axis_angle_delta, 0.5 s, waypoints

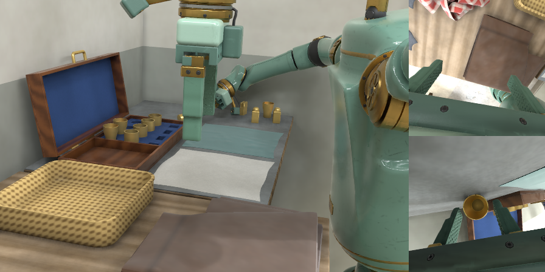R 546 -516 28, 66 57 -50, -65 76 0, 53. L 396 385 259, 0 0 -100, 0 -100 0, 110. Base. Camera 317 954 411, 12 -95 -29, -99 -14 5

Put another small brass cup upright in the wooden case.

right position: 1.0 0.9 -1.2; rotation: 0.69 -0.72 0.06 0.6
left position: 0.0 0.0 0.0
base: 0.0 0.0 0.0
